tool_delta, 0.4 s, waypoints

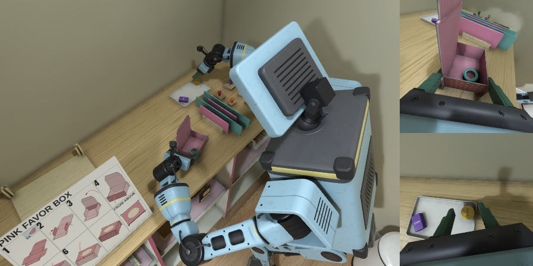R -29 975 1218, -52 82 25, 44 0 90, 54. L -69 1003 701, 38 50 78, 90 -1 -43, 92. Base. Camera 1867, -1 78 63, 100 1 0

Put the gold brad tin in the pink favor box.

R478498532500500500502 L499500501500500500490 B500500500
